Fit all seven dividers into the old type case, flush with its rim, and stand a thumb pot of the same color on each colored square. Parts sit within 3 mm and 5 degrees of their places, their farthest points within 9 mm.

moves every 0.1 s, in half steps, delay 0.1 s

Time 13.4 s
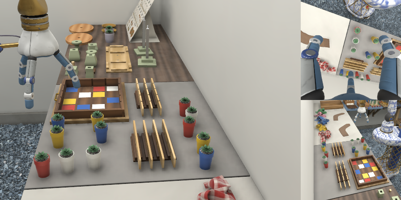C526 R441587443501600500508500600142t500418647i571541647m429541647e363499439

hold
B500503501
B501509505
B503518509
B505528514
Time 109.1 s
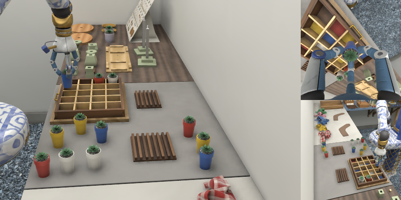C526 R421626570500600499457500590039t500472646i524514646m477513646e413521498

R493508605
R496514579504498499500
R499518552
R499514526
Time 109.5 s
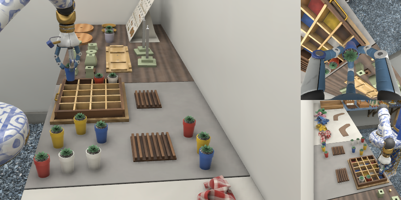C526 R419629590500600500456500590039t500472646i524514646m477513646e412535514

R501508508
hold
R502500499
hold
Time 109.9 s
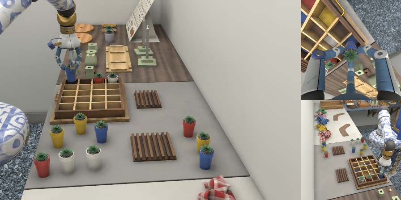C526 R419631593500600501456499590039t500472646i524514646m477513646e412538517

hold
R500512500
R498526501
R498540501
R500544500
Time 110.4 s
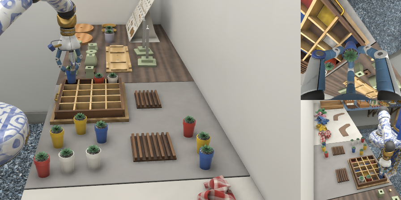C526 R419633593500600501456499590039t500472646i524514646m477513646e412540517

R500536500
R500524500
hold
R499502498
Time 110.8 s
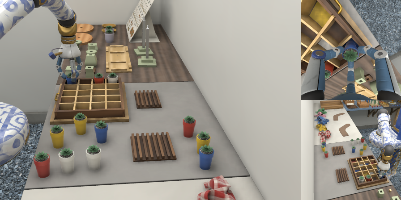C526 R419641593500600501456499590039t500472646i524514646m477513646e413543519

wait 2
R500500500t500505498i493496497m507496497
R500502500t500502499i497499499m502499499
Rt500499500i501500500m499500500
Rt500499500i501501500m499501500
R500496500t500498500i502501500m499501500
R500486500t500498500i502501500m498501500
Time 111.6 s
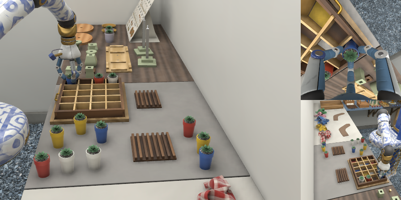C526 R419642593500600501456499590041t500470646i525514646m476513646e413543519

R502466499t500498500i502501500m498501500
R508452493500502500500i502501500m496502500
R532452471499504498500m497502500
R559458447499508498500
